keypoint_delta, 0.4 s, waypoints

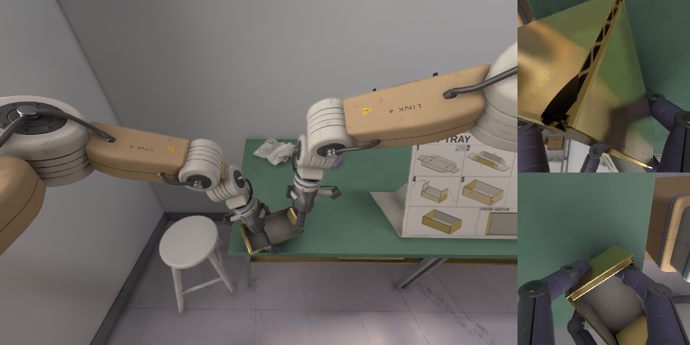R 104 413 303, -4 100 1, -8 0 -100, 20, tips 0 -25 147, 0 12 146. L 45 448 287, 49 87 5, -4 -3 100, 68, tips 0 43 146, 0 -42 146. Base. Camera 466, 0 61 79, 100 0 0

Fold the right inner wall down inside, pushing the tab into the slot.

R501499496523501494482499499t500504500i500508500 L496499507501500536500500456t500521500i500479502
